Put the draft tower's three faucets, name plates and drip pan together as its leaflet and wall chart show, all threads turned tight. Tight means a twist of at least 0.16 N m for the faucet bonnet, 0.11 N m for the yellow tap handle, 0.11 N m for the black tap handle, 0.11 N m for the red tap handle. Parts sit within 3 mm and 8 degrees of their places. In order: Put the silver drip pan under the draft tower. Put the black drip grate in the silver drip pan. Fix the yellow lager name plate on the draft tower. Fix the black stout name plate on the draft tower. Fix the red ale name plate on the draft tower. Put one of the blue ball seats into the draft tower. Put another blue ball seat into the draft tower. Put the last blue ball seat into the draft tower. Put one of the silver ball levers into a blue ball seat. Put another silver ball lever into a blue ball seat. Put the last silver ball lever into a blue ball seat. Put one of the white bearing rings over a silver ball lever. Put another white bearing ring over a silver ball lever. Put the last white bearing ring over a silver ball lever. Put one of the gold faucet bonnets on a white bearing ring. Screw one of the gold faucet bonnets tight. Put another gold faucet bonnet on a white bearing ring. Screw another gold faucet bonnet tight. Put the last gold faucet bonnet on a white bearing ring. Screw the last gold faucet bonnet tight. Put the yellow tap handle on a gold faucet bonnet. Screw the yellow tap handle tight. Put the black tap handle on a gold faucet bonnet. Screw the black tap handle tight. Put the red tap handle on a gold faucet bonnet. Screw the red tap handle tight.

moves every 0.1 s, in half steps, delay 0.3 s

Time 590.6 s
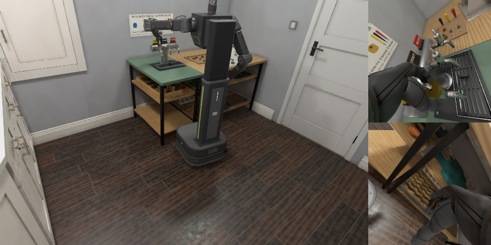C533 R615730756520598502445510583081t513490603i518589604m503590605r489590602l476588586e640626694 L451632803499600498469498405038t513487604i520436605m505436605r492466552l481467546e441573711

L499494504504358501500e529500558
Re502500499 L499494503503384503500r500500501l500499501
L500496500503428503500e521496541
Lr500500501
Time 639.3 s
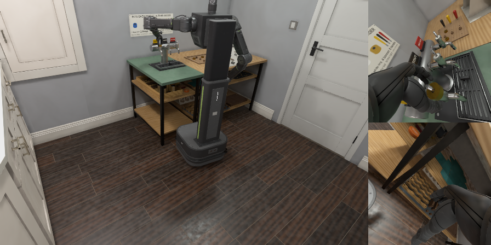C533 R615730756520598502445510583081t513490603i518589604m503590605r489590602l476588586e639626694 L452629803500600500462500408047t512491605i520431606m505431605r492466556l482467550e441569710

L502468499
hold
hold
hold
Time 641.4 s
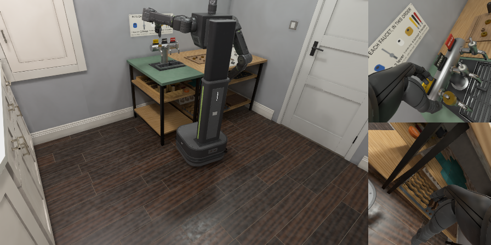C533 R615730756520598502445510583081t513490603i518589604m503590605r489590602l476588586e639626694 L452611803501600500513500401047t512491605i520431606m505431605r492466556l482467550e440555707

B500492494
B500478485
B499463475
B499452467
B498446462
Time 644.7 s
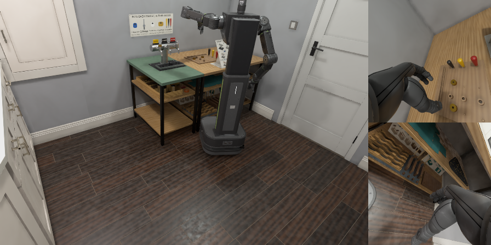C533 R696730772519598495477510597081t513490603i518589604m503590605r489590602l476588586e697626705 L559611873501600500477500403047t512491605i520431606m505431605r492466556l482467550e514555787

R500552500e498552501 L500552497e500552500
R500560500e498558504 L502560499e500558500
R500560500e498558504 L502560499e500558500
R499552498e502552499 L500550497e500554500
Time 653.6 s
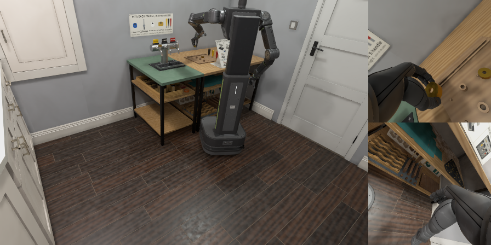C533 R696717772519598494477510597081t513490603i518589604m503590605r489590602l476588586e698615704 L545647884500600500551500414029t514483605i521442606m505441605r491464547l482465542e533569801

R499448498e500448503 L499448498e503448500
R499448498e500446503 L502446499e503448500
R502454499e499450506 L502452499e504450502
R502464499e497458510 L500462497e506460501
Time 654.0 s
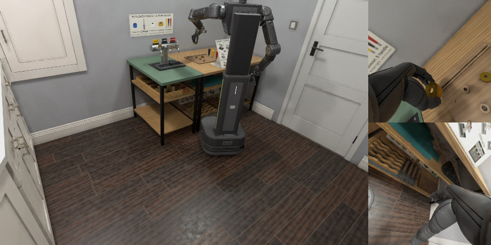C533 R696707772519598495477510597081t513490603i518589604m503590605r489590602l476588586e697604704 L545638884500600500552500414029t514483605i521442606m505441605r491464547l482465542e533558801

R502478499 L500476497e505476504
hold
hold
hold
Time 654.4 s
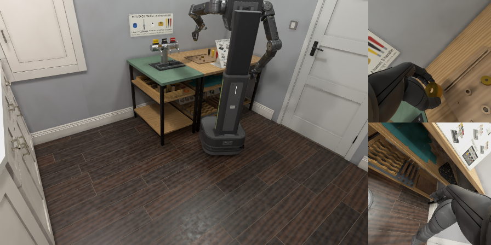C533 R696700772519598495477510597081t513490603i518589604m503590605r489590602l476588586e697597705 L545631884500600500551500414029t514483605i521442606m505441605r491464547l482465542e533552801

hold
L485482484500498500500
L468464469500496500500
L446446450500494500500
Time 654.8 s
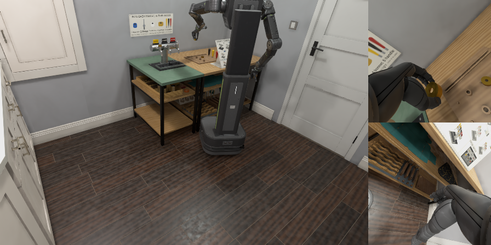C533 R696699772519598495477510597081t513490603i518589604m503590605r490590602l476588586e697596705 L545630884500600500552500414029t514483605i521442606m505441605r491464547l482465542e533551801

L433438436500492500500
L418436424500490500500
L411438417499490498500e413452421
L405446414499490498500
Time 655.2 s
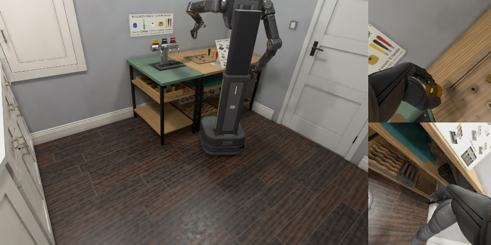C533 R696699772519598494477510597081t513490603i518589604m503590605r489590602l476588586e697596705 L540624879500600500554500416029t514483605i521442606m505441605r491464547l482465542e527547797

L404452412499488498500t500482496m499508497
L403464411500488500500
L401472408498488501500
L399482406497490500500
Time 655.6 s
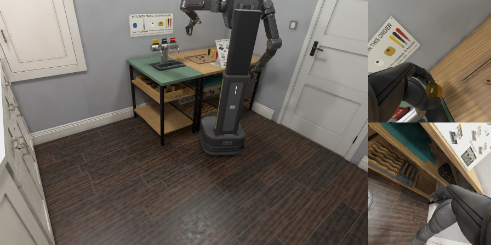C533 R696699772519598495477510597081t513490603i518589604m503590605r489590602l476588586e697596706 L523613864500600501559501419029t514483605i521442606m505441605r491464547l482465542e509538781

L399488406497490500500
L399498406499490498500
L401504408500492500500
L402508409500492500500
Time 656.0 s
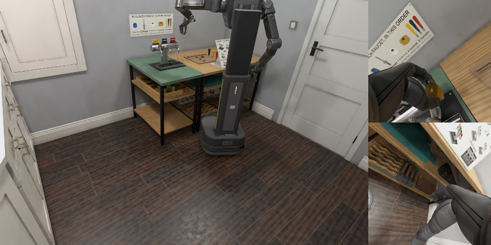C533 R696699772519598495477510597081t513490603i518589604m503590605r489590602l476588586e697596706 L508610850500600500564500423029t512483605i520442606m504441605r491464547l482465542e501537768

L406510411498492501500
L414512418498492501500
L422512426498492501500
L435512439498492501500
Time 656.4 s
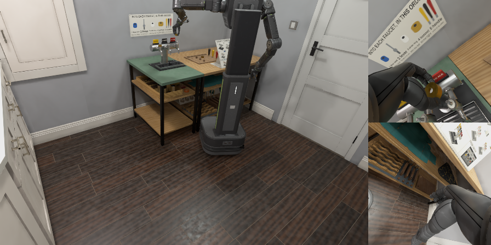C533 R696699772519598495477510597081t513490603i518589604m503590605r489590602l476588586e697596706 L491611835501600501567500426029t512483604i520442606m504441605r491464547l482465542e496537750

L446512450500492500500
L462516464500494500500
L475516474500494500500
L488512484
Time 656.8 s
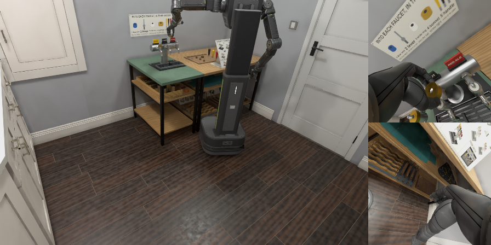C533 R696699772519598495477510597081t513490603i518589604m503590605r490590602l476588586e697596706 L476614822500600500571500430029t512483604i520442606m504441605r491464547l482465542e495537737

hold
hold
hold
Lt503481496
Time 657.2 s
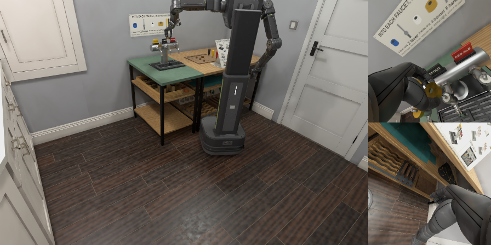C533 R696699772519598495477510597081t513490603i518589604m503590605r489590602l476588586e697596706 L473616819501600500573499431029t512483604i520442606m504441605r491464547l482465542e495537736

hold
L503498500
L504498502
hold
hold
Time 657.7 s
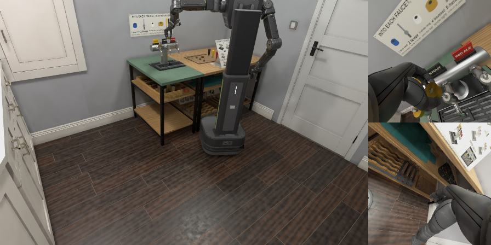C533 R696699772519598495477510597081t513490603i518589604m503590605r489590602l476588586e697596706 L473616819501600500573500432029t513483605i520442606m504442605r491464547l482465542e495537736

hold
L504508499501488502500
L506518498501476502500
L506526498501466502500t501482496
L506524498500464500500
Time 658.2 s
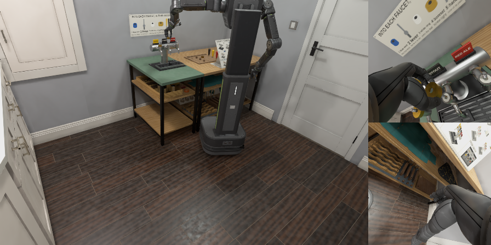C533 R696699772519598495477510597081t513490603i518589604m503590605r489590602l476588586e697596706 L473616819500600500573500432029t513483605i520442606m504442605r491464547l482465542e495537736

L504522499500462500500
L502522499500462500500
L502520499500462500500
L502516499498462501500
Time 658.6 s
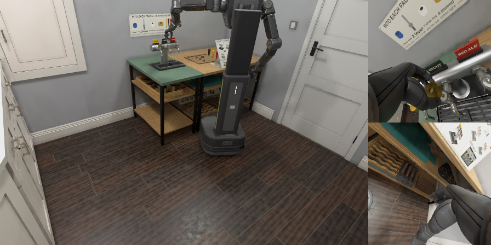C533 R696699772519598495477510597081t513490603i518589604m503590605r489590602l476588586e697596706 L474620819500600500583500444029t513483605i520442606m504442605r491464547l482465542e495538740

L503514500498462501500
L504510499498464501500
L504506499501474502500
hold
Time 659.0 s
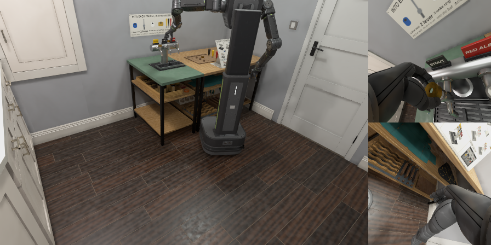C533 R696699772519598495477510597081t513490603i518589604m503590605r489590602l476588586e697596706 L473624819500600500594500467029t513483605i520442606m504442605r491464547l482465542e496540747

hold
hold
hold
L502504499499500498500
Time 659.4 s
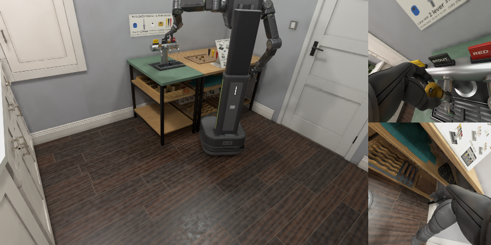C533 R696699772519598495477510597081t513490603i518589604m503590605r489590602l476588586e697596706 L474626819500600501598500480029t513483605i520442606m504442605r491464547l482465542e496541750

L499512498
L499518498
L500520500t500482496
L502518499
L502514499
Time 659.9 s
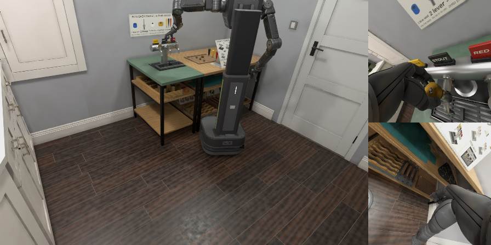C533 R696699772519598495477510597081t513490603i518589604m503590605r489590602l476588586e697596706 L473627819500600500598500481029t513483605i520442606m504442605r491464547l482465542e496541750

hold
hold
hold
hold
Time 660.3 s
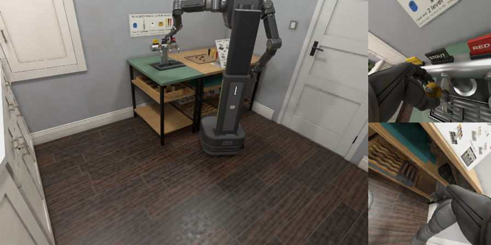C533 R696699772519598495477510597081t513490603i518589604m503590605r489590602l476588586e697596706 L473631819500600500598500481029t512483605i520442606m504441605r491464547l482465542e497542752

L503498498500514500500t503474492i498513496m500511496
L503498498500528500500t504472491i498515496m500512496
L503498498500538500500t504471491m500513496
L503496498500542500500m500513495
L503496498500542500500
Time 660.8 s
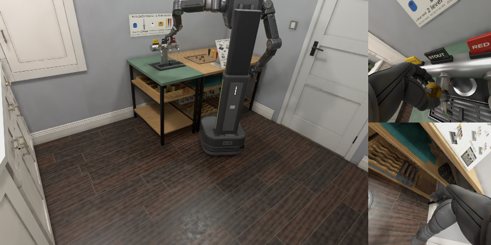C533 R696699772519598495477510597081t513490603i518589604m503590605r489590602l476588586e697596706 L473631819500600500598500479029t512483605i520442605m504441605r491464547l482465542e497542752

L503496498500548500500
L503496498500570500500
L503496498502594499500
L502496496502592499500
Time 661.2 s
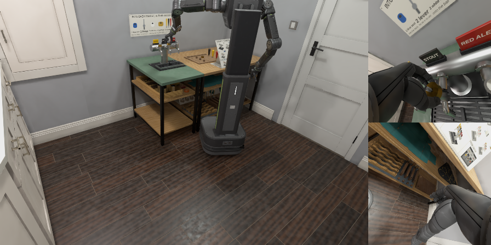C533 R696699772519598495477510597081t513490603i518589604m503590605r489590602l476588586e697596706 L473631819500600500590499457028t513483605i521442606m504442605r491464547l482465542e496542748

L502496496503576500500
L502496496503560500500t501472491i497517495
L503496498500552500500
L503496498500550500500
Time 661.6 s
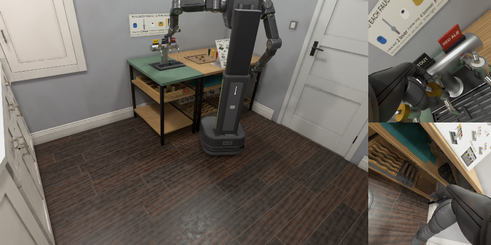C533 R696699772519598495477510597081t513490603i518589604m503590605r489590602l476588586e697596706 L473631819501600499562498421028t513482605i521442606m504441605r491464547l482465542e495540742

L502496496500548500500
L500496497500548500500
L500496497500548500500
L500496497502550499500
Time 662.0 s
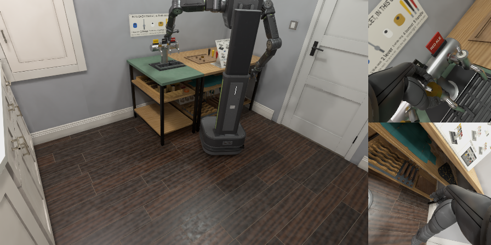C533 R696699772519598494477510597081t513490603i518589604m503590605r489590602l476588586e697596706 L473631819501600499532499405028t513482605i520441606m504441605r491464547l482465542e495540741

R500500497 L500496497502550499500
L500496497502568499500
L502496499502592499500
L503496498503584498500
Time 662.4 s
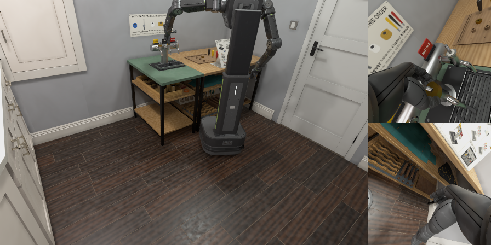C533 R696699772519598495477510597081t513490603i518589604m503590605r489590602l476588586e697596706 L473631819500600498505498400028t513482605i520441606m504441605r491464547l482465542e495541742

L503496498503554498500e509532531
hold
hold
hold
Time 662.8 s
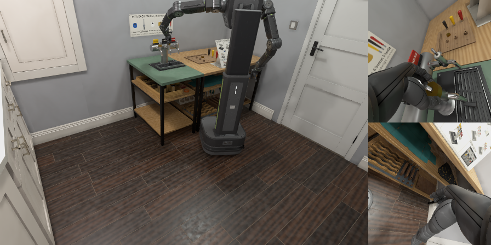C533 R696699772519598495477510597081t513490603i518589604m503590605r490590602l476588586e697596706 L473631819500600499457499410028t514482605i520441606m504441605r491464547l482465542e497547749

hold
Lt500482495i499512497m501509497
Lt500496499i500503499m500502499
Lt500501500i500499500m500499500
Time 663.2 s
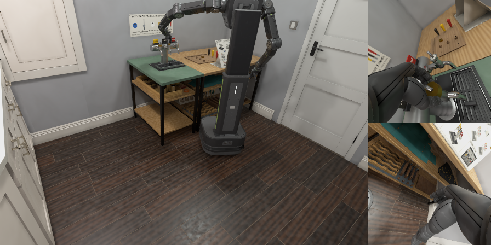C533 R696699772519598495477510597081t513490603i518589604m503590605r489590602l476588586e697596706 L473631818500600500452500412028t513482605i520441606m504441605r491464547l482465542e497548749

Lt500501500i499498500m499499500
Lt500501500i499498500m500499500
Lt500502500i500498500m500498500
Lt500505500i500494500m500494500r500500501l500500501
L502498499t500503500i500496500m501494500r500502505l500502504
Lt499501500i500498499m501498500r500501503l500501503
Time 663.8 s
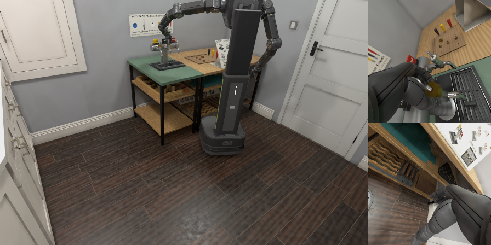C533 R696699772519598495477510597081t513490603i518589604m503590605r489590602l476588586e697596706 L473631818500600500452500412033t513484605i520438606m504439605r491464547l482465542e497548749

Li500501499m501502500r500501505l501501505
L502498499500486500500t499499500m500502500r500501504
L502500499498446501500l501501503
L500500497498410501500r500500502
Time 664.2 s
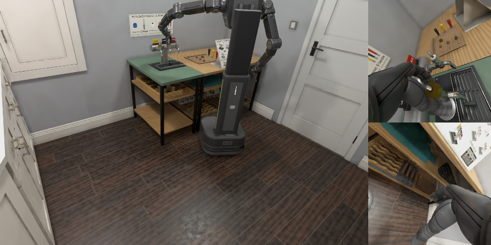C533 R696699772519598495477510597081t513490603i518589604m503590605r489590602l476588586e697596706 L473631818500600500452500412041t513487605i520434606m505433605r491465551l482466545e497548749

L503496498501408502500r500500501l500500501
L504494499503424500500l500500501
L506494501503440500500
L506496501502446499500
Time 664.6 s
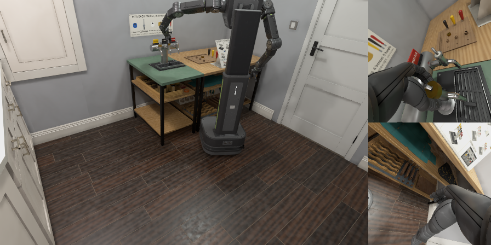C533 R696699772519598495477510597081t513490603i518589604m503590605r490590602l476588586e697596706 L473631818500600498475498403039t512487605i520435605m505435605r491466555l482467549e496545745

L504496502503446500500
L504498499500442500500
L503498500501436502500
L501498502501432502500
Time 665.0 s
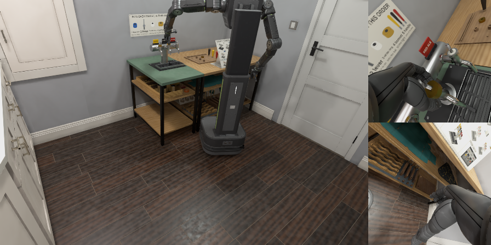C533 R696699771519598495477510597081t513490603i518589604m503590605r489590602l476588586e697596706 L473631818500600498516498401039t512487605i520435605m505435605r491466555l482467550e495541741

L500496503502428503500
L500496503502410503500
L500496503501386502500e506514544
L500496503501368502500
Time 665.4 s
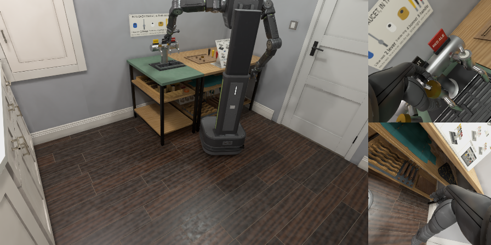C533 R696699771519598495477510597081t513490603i518589604m503590605r489590602l476588586e697596706 L474631818501600498549498413039t512487605i520435605m505435606r491466555l482467550e495541740

L501496502500364503500
L504498499498396504500
L506498498497438502500
hold
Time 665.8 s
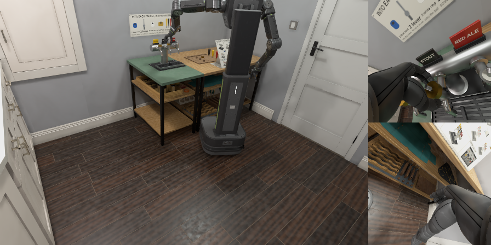C533 R696699771519598495477510597081t513490603i518589604m503590605r489590602l476588586e697596706 L473631818502600500590499456039t512487605i520435605m505435606r491466555l482467550e496543746

hold
hold
hold
Lt500495500i500504500m500505500
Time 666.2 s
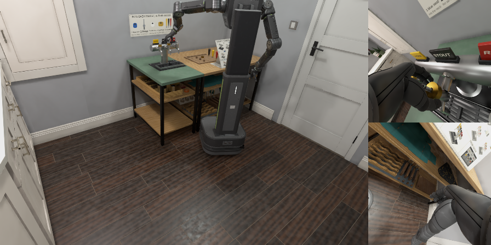C533 R696699772519598494477510597081t513490603i518589604m503590605r489590602l476588586e697596706 L473631819500600500600500501039t512487605i520435605m505435606r491466555l482467550e498546754

Lt500494500i500505500
Li500505500m500506500
Lt500500499i500505500m500506500
Lt501495499i499502500m500502499
